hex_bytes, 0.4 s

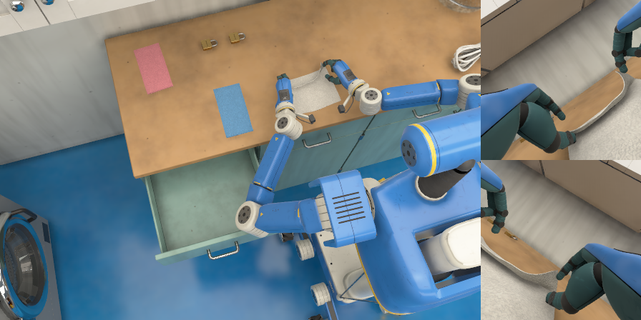R 312 1421 869, -40 76 52, -29 -64 71, 15, tips 15 26 124, 15 69 126, 6 43 70. L 154 1423 814, 1 76 65, 19 64 -75, 15, tips 15 -26 125, 16 -68 125, 7 -44 72. Base. Camera 2302, 0 94 34, 100 0 0

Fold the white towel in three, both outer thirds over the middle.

80C7EA7DC800800800CA88008008008018107FE80080080080B8197D9800800800CC18008008008008008007F480280F800800800
